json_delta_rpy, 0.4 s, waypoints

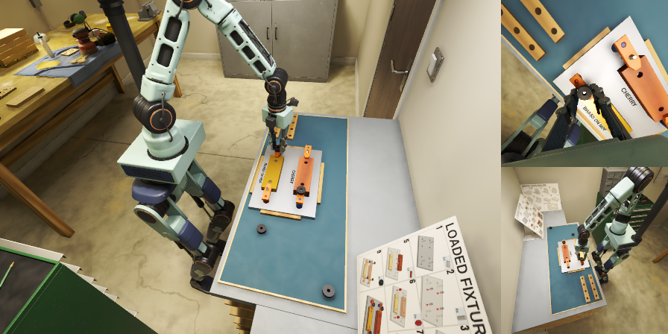R 401 169 80, 1 2 -100, 92 -40 0, 30. Base. Camera 549 -608 786, -23 66 -72, 96 25 -8

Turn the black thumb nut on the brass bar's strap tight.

{"arm": {"position": {"x": 1.1, "y": -1.4, "z": 0.0}, "rotation": {"roll": -0.3, "pitch": 0.0, "yaw": -2.8}, "grip": 0.18}, "base": {"forward": 0.0, "left": 0.1, "turn_left": 0.0}}
